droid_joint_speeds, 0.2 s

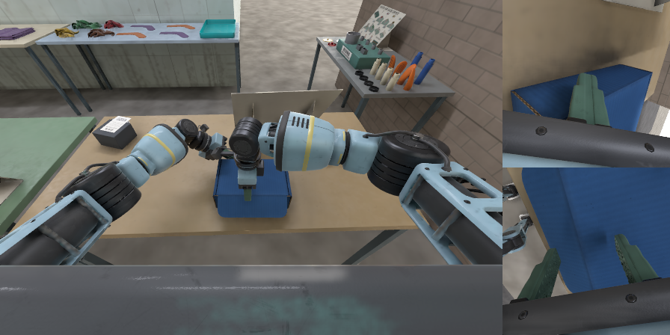R joints 86 10 -91 83 76 -85 -15, 451 10 938, 3 0 -100, 100 -1 3, 66. L joints 71 11 -63 32 105 -61 -4, 628 70 891, 13 -72 -68, -14 -69 70, 0. Torso joints 512. Base. Head 0 49. Camera 99 0 1434, 66 0 -75, 0 -100 0

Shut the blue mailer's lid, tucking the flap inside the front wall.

[0.12, 0.03, 0.10, 0.12, 0.09, -0.15, 0.06, 0.40, 0.02, -0.05, 0.01, -0.11, 0.01, -0.02, -0.06, 1.00, 0.001, 0.000, 0.000, 0.00, 0.00, 0.00]
